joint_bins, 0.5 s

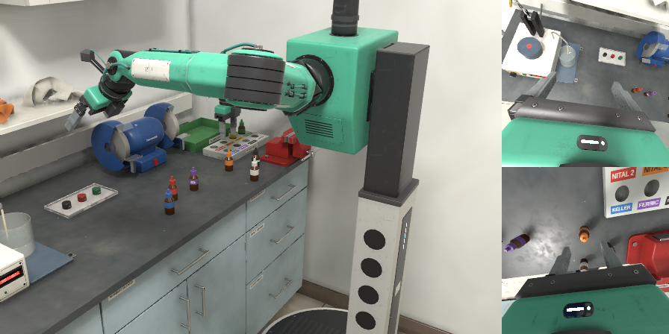R joints 60 38 -70 101 67 -94 57, 570 -180 149, 0 0 -100, 1 -100 0, 59. L joints 50 115 -49 123 93 -40 19, 473 556 427, 71 -1 -71, 0 -100 1, 110. Torso joints 735. Base. Camera -518 1399 832, 49 -78 -39, -85 -53 1

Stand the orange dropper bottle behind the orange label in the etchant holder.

124 126 121 125 123 137 129 138 128 128 128 128 128 128 128 255 128 128 128 128
